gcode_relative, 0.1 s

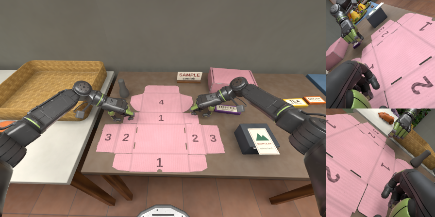R 544 -172 34, -1 21 -98, 0 98 21, 18, tips 17 23 106, 17 69 107, 6 43 74, -10 40 66, -21 39 60. L 509 177 42, 0 -21 -98, 2 98 -21, 18, tips 17 -24 106, 17 -70 108, 6 -44 74, -10 -40 66, -21 -39 60. Base. Head 0 49. Camera 102 0 594, 66 0 -75, 0 -100 0

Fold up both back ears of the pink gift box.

T1 G91 G1 X0.0 Y0.0 Z0.0 A0.0 B0.0 C0.0 S18.5
T2 G91 G1 X12.0 Y2.4 Z-2.3 A0.0 B0.0 C0.0 S18.2
